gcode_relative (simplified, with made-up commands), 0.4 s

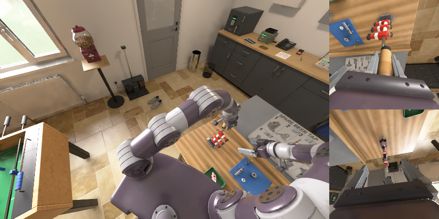R 419 -293 304, 28 41 -87, -83 56 0, 94. L 513 -172 297, 21 -28 -94, 81 59 0, 31. Base. Camera 9 30 956, 53 27 -80, 44 -90 0

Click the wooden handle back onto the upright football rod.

T1 G91 G1 X0.3 Y-0.4 Z-0.1
T2 G91 G1 X-2.8 Y-8.9 Z-7.7 A0.0 B0.0 C0.0 S21.3
